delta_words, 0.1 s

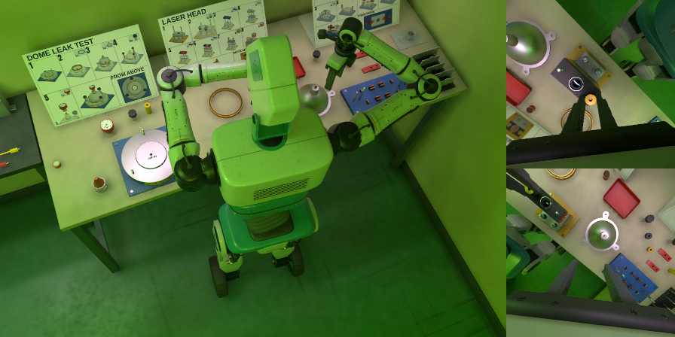R 355 1395 1006, 0 100 0, 58 0 82, 62. L 99 1498 938, 0 100 0, -27 0 -96, 25. Base. Camera 2506, 4 91 42, 100 -5 0

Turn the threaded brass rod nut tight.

R right 0 L left 1 down 1 away 1 cw 27 close 12 B500500500
